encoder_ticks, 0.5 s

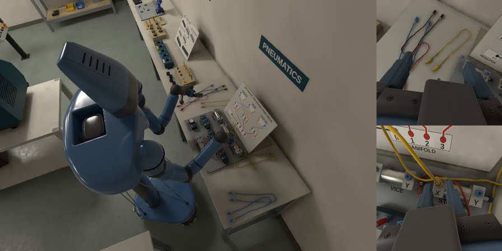R joints -17 15 105 3 -86 -5, 604 -44 887, 53 21 -82, 38 -93 0, 26. L joints 20 5 140 0 -95 0, 504 371 1018, 72 26 -64, 34 -94 0, 94. Torso joints 616. Base. Camera 175 -661 2134, 12 56 -82, 93 -34 -10
1855,2223,3247,2080,1069,1995,26,2277,2104,3643,2048,968,2047,94,616,0,0,2048

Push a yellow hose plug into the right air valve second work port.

1864,2359,3314,2025,801,1859,26,2277,2104,3642,2048,969,2047,94,616,0,0,2048
